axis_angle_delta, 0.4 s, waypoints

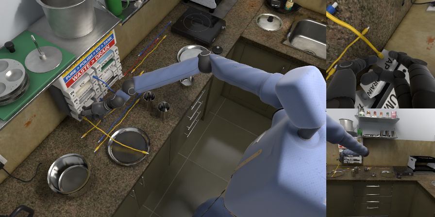R 1028 86 137, 66 40 -64, 42 51 75, 0, tips 0 -19 171, 15 30 178, -15 -26 119. Base. Camera 200 567 1502, 30 -47 -83, -84 -54 0

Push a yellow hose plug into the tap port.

position: -2.0 0.2 -0.8; rotation: 0.10 -0.66 0.75 7.9; thumb: 0.0 0.0 0.0; index: 0.0 -0.4 0.1; middle: 0.0 0.0 0.0
base: 0.0 0.1 0.0
